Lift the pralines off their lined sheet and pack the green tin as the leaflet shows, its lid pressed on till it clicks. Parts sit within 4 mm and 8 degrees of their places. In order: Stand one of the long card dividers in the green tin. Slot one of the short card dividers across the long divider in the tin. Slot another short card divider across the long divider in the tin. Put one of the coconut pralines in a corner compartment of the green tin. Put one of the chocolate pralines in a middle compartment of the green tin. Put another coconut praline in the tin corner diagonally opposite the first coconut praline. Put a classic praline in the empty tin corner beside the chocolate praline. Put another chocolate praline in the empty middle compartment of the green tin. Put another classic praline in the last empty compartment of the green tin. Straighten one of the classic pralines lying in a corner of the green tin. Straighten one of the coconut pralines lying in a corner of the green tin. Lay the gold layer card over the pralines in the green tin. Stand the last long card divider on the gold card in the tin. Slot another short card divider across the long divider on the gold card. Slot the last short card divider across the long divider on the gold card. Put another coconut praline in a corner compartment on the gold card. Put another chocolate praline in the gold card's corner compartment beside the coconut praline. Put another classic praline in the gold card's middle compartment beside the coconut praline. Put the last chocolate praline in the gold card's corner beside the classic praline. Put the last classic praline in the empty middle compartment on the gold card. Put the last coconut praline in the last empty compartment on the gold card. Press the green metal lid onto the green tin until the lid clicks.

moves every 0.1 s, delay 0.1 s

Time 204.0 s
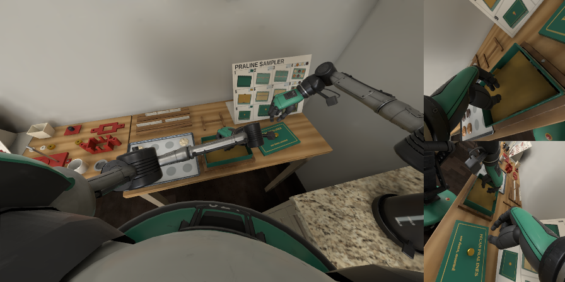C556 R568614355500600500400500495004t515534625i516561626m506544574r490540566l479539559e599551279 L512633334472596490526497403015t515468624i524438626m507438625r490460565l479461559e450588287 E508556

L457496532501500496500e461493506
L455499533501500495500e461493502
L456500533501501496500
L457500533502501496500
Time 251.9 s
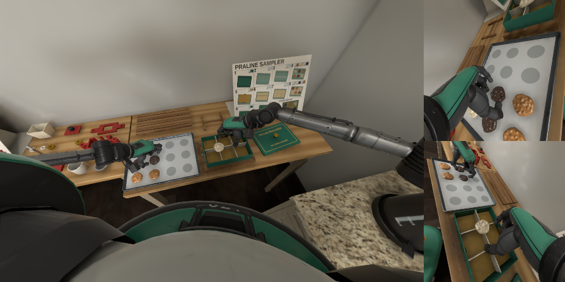C556 R515625335490599490417497556038t515511625i515583626m506544574r490540566l479539559e602557274 L433644323500600501447500415034t515487611i516419612m506456574r490460566l479461559e373542256 E508556

R491505500 L498508504
R482512499499500499500 L495517506
R480516499 L496519505499501500500
R483517499 L498515503
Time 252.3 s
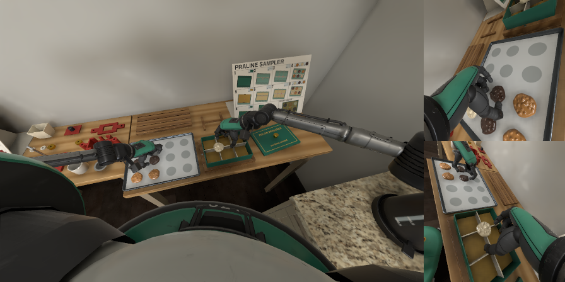C556 R511628335491599489417498556038t515511625i515583626m506544574r490540566l479539559e599559276 L431648324500600500447500415034t515487611i516419612m506456574r490460566l479461559e374546256 E508556

R489517499 L499508501500500500500
R495516498 L500502500
R499510498 Li499499500
hold
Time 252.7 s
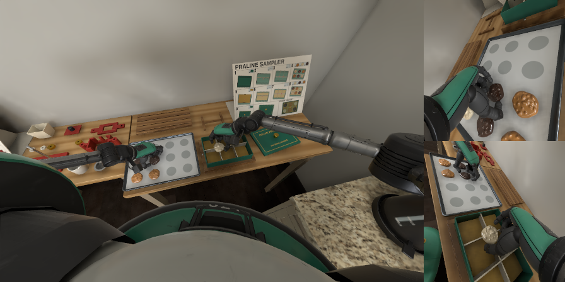C556 R506635334491599489417499556038t515511625i515583626m506544574r490540566l479539559e594563277 L431651325500600500446500416034t515487611i516420612m506456574r490460566l479461559e375549256 E508556

Lt500501499
hold
hold
Rt500504500i500496500 L499502500t501495496i501504496
Rt500510500i500490500
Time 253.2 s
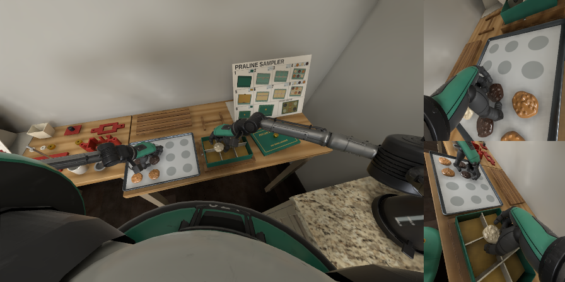C556 R506636334491599489417499556037t515511625i515583626m506544574r490540566l479539559e594563277 L431652325500600500446500416035t515488610i515419611m506456574r490460566l479461559e375550256 E508556

Rt500501500i500497500 L500502499t501495497i501504497
Rt500503499i500497499m500500498r500500499l500500499 L501502500t500496499i500503499
Rt500503499i500498499m500500497r500500498 L500502500t501495500i501505500
Ri500496499m500500497r500500498l500500498 Li501505500
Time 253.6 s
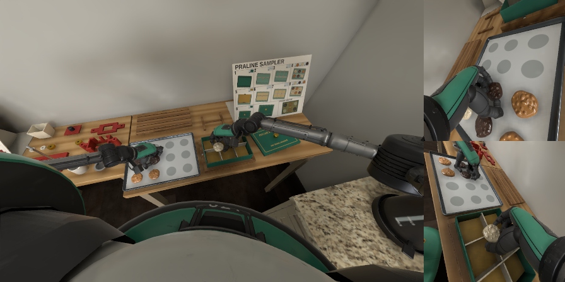C556 R506636334491599489417499556029t515516624i515577625m506544573r490540565l479539558e594563277 L431653325500600500446500416025t516481607i516425607m506456574r490460566l479461559e375551256 E508556

Rr500500498 Lt500500499i500501500
Rm500500499 Lt499498499i500503499m500500498r500500499l500500499
Rm500500499 Lm500500497r500500497l500500497
R500499500 L500501500t500497499m500500497
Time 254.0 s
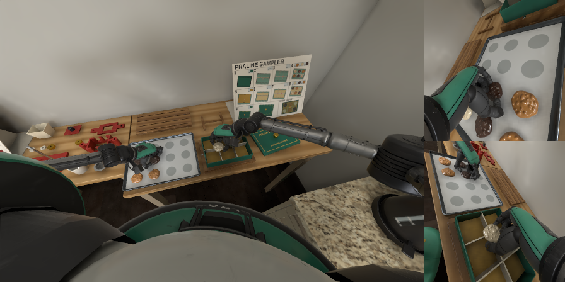C556 R506636334491599489417499556028t515517624i515576625m506544571r490540563l479539557e594563277 L431653325500600500446500416025t516481607i516426607m506456573r490460565l479461559e375551256 E508556

R502493502i501498500 Lm500500497r500500497l501500497
R507487505 L500500500m500500497r500500497l501499498
R520491511 L500497500m500500497l500499498
R532497518500499500500 L500493500
